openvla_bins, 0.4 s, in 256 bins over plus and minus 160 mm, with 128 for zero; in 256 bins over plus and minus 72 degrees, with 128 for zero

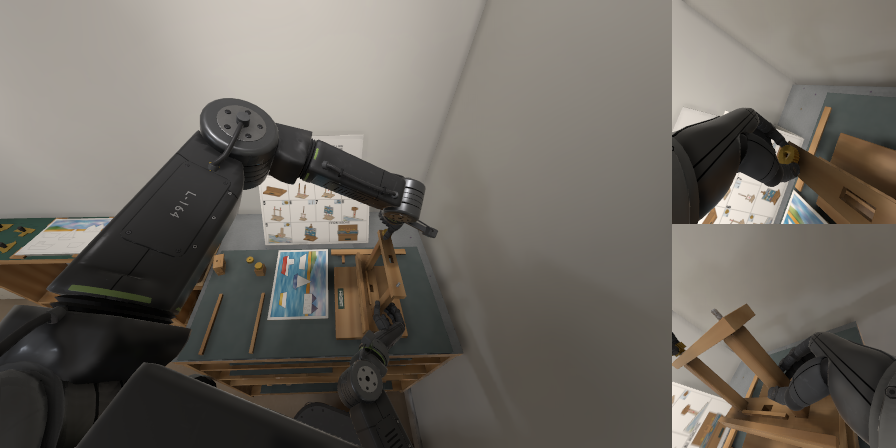R 126 211 585, -9 -54 84, 98 11 18, 15, tips 13 23 104, 17 50 105, 3 51 105, -11 50 103, -23 46 92. L 142 24 612, -22 68 70, -42 59 -69, 10, tips 12 -23 104, 13 -56 105, 5 -37 61, -8 -34 54, -18 -33 49. Base. Head 17 46. Camera 723, 0 -69 -72

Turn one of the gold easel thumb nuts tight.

128 128 128 128 128 128 1 128 128 128 128 128 128 128 128 128 128 128 128 128 128 128 127 129 128 122 144 145 0 129 125 127 129 130 127 128 128 126 128 128 127 128 128 126 128 128 128 128 128
